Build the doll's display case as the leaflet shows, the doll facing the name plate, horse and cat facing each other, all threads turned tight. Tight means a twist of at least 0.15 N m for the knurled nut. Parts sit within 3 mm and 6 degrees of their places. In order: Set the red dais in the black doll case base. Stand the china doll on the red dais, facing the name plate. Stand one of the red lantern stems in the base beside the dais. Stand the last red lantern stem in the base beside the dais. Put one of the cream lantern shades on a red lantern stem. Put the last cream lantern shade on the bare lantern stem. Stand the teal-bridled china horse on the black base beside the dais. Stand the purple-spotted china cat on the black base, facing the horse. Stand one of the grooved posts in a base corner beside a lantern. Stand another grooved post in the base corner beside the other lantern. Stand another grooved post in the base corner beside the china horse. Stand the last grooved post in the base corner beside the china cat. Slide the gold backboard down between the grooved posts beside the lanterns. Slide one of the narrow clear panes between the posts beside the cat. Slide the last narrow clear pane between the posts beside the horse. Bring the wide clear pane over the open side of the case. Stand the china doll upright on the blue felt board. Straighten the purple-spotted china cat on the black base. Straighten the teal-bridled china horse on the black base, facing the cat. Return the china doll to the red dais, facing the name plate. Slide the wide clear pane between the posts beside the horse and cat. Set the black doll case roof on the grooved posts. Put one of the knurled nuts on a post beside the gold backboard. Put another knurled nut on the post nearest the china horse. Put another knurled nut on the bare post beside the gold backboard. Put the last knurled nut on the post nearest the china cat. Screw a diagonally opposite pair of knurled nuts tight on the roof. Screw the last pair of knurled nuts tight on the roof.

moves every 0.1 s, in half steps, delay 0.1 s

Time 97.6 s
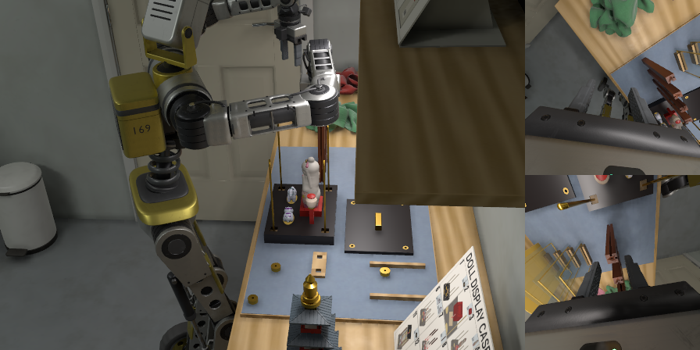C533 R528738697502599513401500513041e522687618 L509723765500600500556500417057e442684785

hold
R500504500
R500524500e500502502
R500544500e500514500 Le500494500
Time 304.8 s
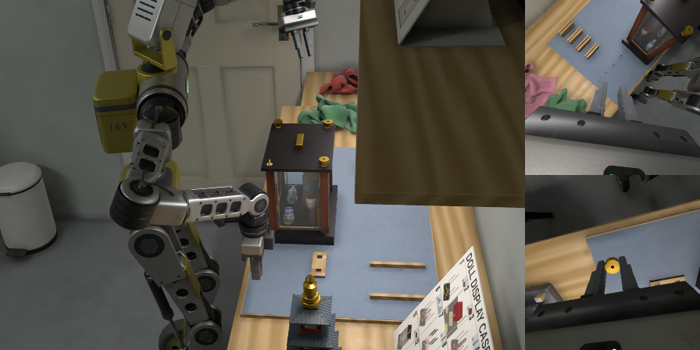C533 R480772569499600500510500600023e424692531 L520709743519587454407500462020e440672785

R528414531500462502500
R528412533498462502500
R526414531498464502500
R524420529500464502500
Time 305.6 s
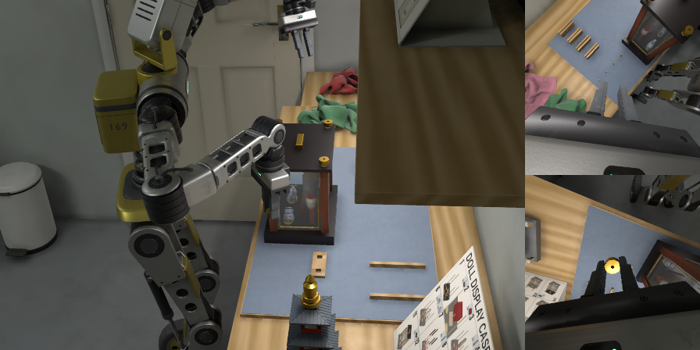C533 R490736582497600498451500587023e442690532 L520709743519587454407500462020e440672785

R505460522502462500500
R503464522502464500500
R501468524502464500500
R502470528502464498500
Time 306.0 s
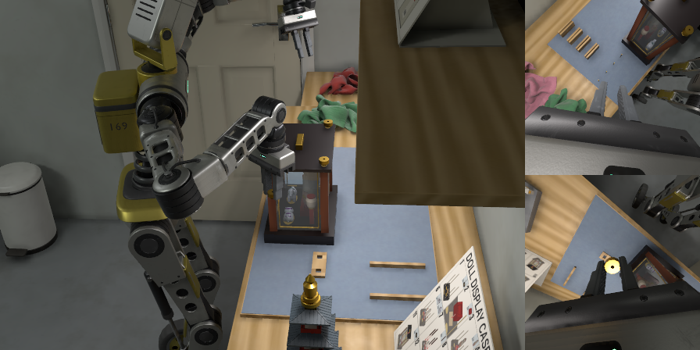C533 R491728586498600498431500572023e446688533 L520709743519587454407500462020e440672785

R500470532500464498500e530480512
R497470539500464500500
R496470549502462500500
R496470561502462500500
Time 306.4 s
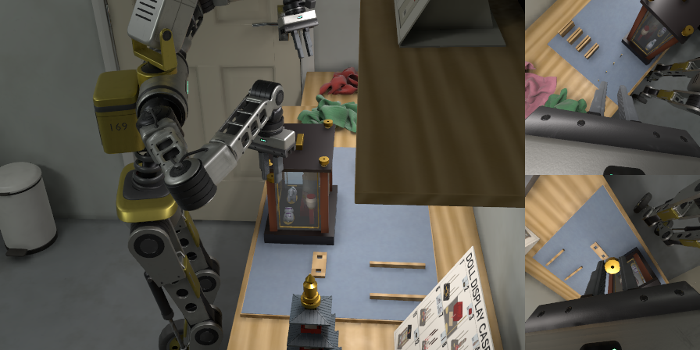C533 R491721593500600498413501550023e453684536 L520709743519587454407500462020e440672785

R496468577502464500500
R495470591502464500500
R498484595502464500500
R497502589502466500500e566470560
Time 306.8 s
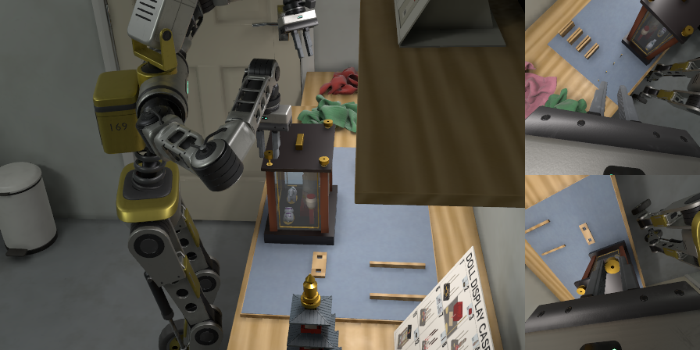C533 R490714610500600499403500523023e468678544 L520709743519587454407500462020e440672785

R497524571502466500500e550488548
R498542551502468500500
R500554528502474500500
R500556512500480500500
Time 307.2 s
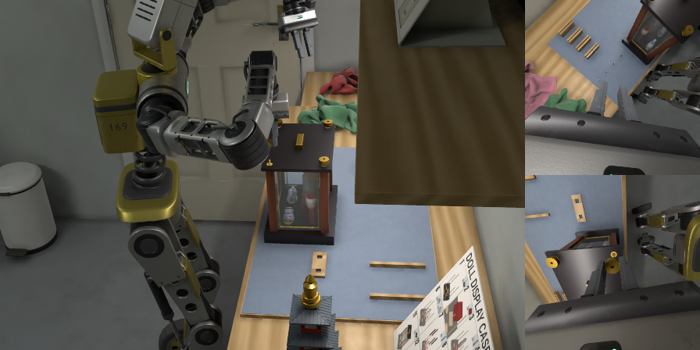C533 R490719626500600500400500497023e480676555 L520709743519587454407500462020e440672785

R499536504
hold
R500500498500500500500
hold
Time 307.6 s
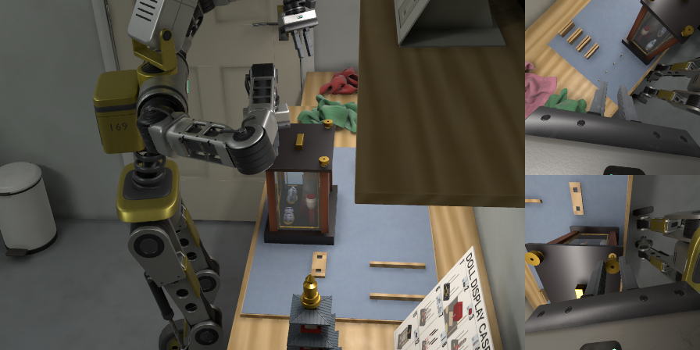C533 R489726628500600500401500488023e482679556 L520709743519587454407500462020e440672785

R500502498
R500510500
R500518500
R500520500
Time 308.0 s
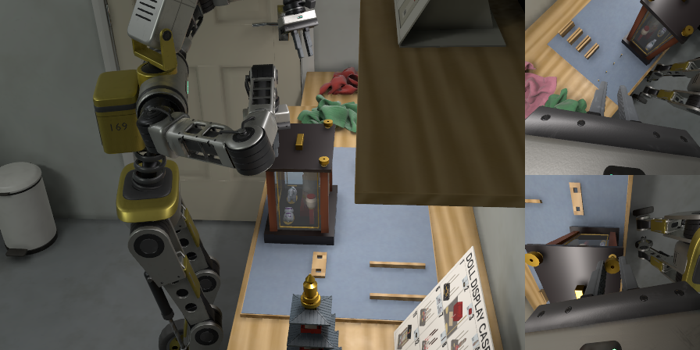C533 R489727628500600500401500488023e482680556 L520709743519587454407500462020e440672785

R500518500
R500512498
hold
hold
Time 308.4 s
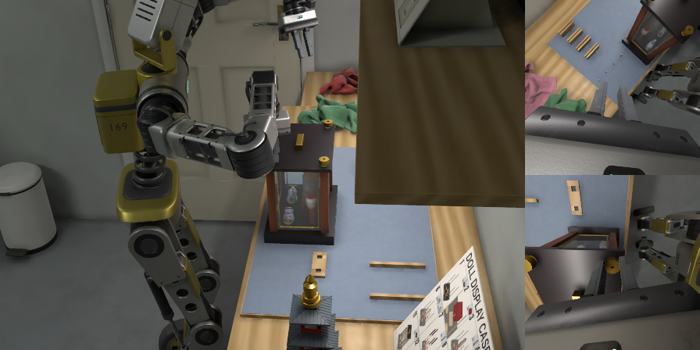C533 R490731628500600500401500488023e482682556 L520709743519587454407500462020e440672785

hold
R500502498500544500500
R500502498500588500500e498490500
R500502498500604500500
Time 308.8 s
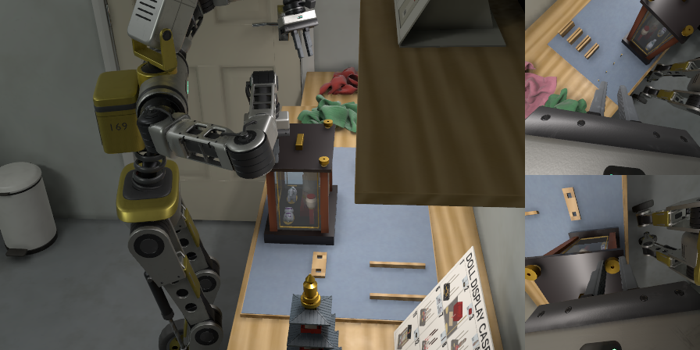C533 R489731628500600500401500510023e482682556 L520709743519587454407500462020e440672785

R500502498500606500500
R500500498500606500500
R500500498500606500500e496486499
R500500498500606500500
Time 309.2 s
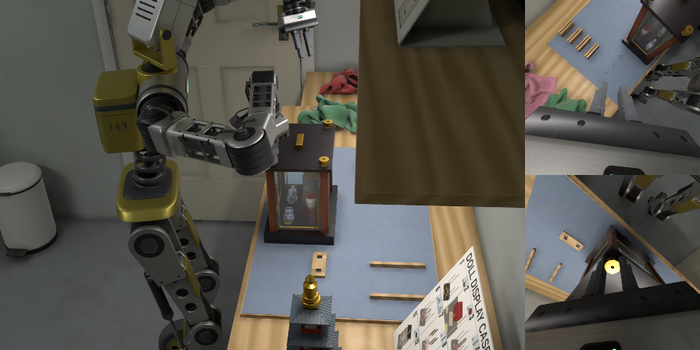C533 R489731628500600500446500584023e482679556 L520710743519587454407500462020e440672785

R502500498500606500500
R502500498500606500500
R502500498502606500500e494488497
R502500498502606500500
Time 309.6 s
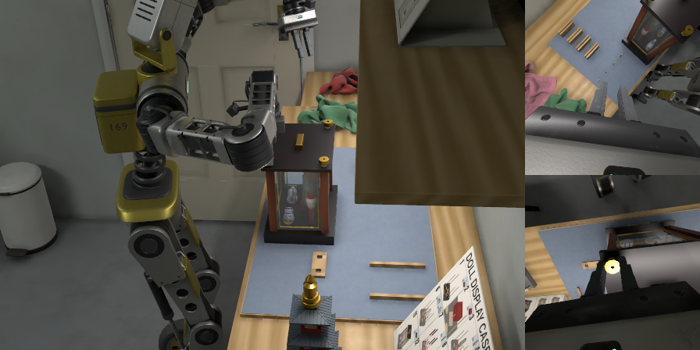C533 R489731628500600500522500598023e481677556 L520709743519587454407500462020e440672785

R501500496500606500500
R501500496500606500500
R501500496500598500500e496488499
R501500496500562500500
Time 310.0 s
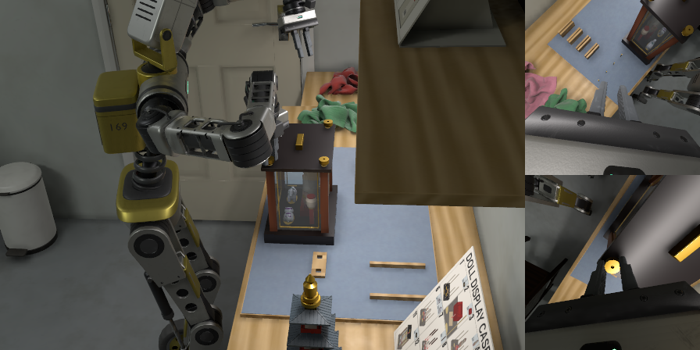C533 R489731628500600500579500561023e481676556 L520709743519587454407500462020e440672785

hold
hold
R499500496500502500500
hold
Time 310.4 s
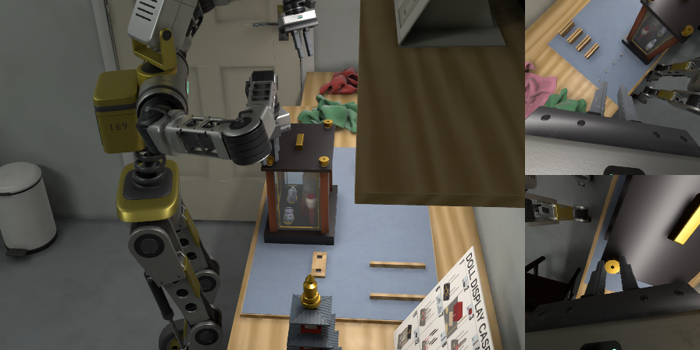C533 R489731628500600500589500546023e481674556 L520709743519587454407500462020e440672785

hold
R499500496500500500513
hold
hold
hold
